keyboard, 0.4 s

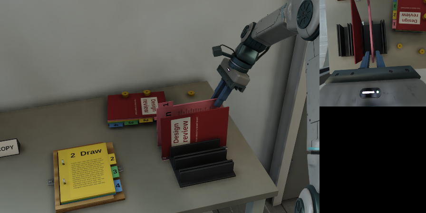R 159 701 995, -46 88 -12, -24 0 97, 18. Base. Camera 848, -1 59 81, 100 2 0

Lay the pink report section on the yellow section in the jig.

> x18
